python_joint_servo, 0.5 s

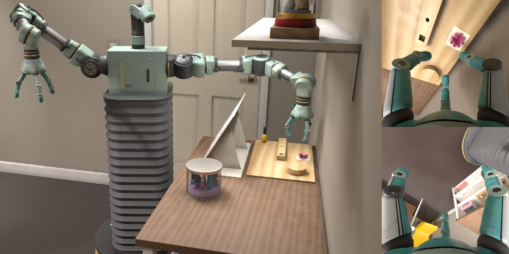R joints -8 129 12 118 -80 88 94, 354 -381 329, 0 0 -100, 0 100 0, 142, tips 0 -82 147, 71 41 147, -71 41 147. L joints 61 95 -73 67 -112 96 76, 274 739 125, 0 0 -100, -68 73 0, 64, tips 0 40 147, 35 -20 147, -35 -20 147. Torso joints 373. Base. Camera 1986 242 730, -95 1 -31, 0 100 1
right.servo_j([-0.145, 2.252, 0.207, 2.055, -1.398, 1.534, 1.640])
right.gripper.move(0.142)
right.move_thumb(0.000, -0.082, 0.147)
right.move_index(0.071, 0.041, 0.147)
right.move_middle(-0.071, 0.041, 0.147)
left.servo_j([1.064, 1.651, -1.265, 1.163, -1.962, 1.682, 1.319])
left.gripper.move(0.064)
left.move_thumb(0.000, 0.040, 0.147)
left.move_index(0.035, -0.020, 0.147)
left.move_middle(-0.035, -0.020, 0.147)
torso.move(0.373)
base.move(0.000, 0.000, 0.000)

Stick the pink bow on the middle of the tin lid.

right.servo_j([-0.146, 2.252, 0.206, 2.054, -1.398, 1.534, 1.639])
left.servo_j([0.969, 1.620, -1.442, 1.002, -1.680, 1.413, 1.246])
